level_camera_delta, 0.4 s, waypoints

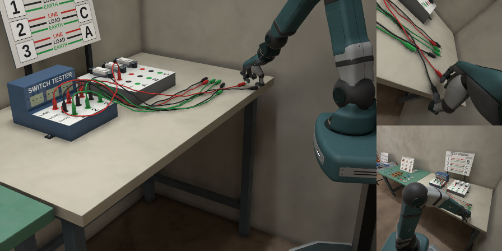R 242 648 1728, 10 99 7, -59 1 81, 19, tips 17 24 107, 17 71 107, 6 44 74. Base. Camera 667, 0 43 90, 100 1 0

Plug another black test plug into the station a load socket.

R500501503493522513500t500500500i500500500m500500500 B500500500
